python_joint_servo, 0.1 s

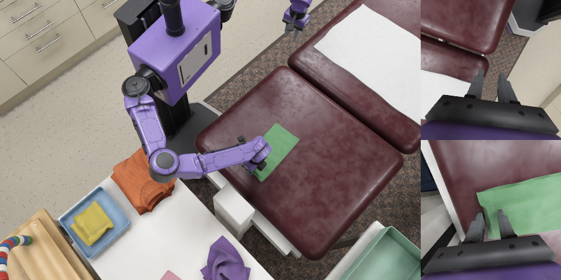R joints 91 38 74 96 -65 -89 91, 512 -143 786, 0 0 -100, 12 99 0, 32. L joints 76 106 115 132 61 117 -103, 329 407 941, 0 0 -100, -100 0 0, 32. Torso joints 672. Base. Camera 654 -547 2024, -26 30 -92, 80 60 -4
right.servo_j([1.582, 0.660, 1.300, 1.672, -1.131, -1.560, 1.596])
right.gripper.move(0.032)
left.servo_j([1.326, 1.857, 1.999, 2.305, 1.060, 2.051, -1.789])
left.gripper.move(0.032)
torso.move(0.672)
base.move(0.000, 0.000, 0.000)

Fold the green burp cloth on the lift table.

right.servo_j([1.610, 0.666, 1.301, 1.678, -1.099, -1.581, 1.598])
right.gripper.move(0.027)
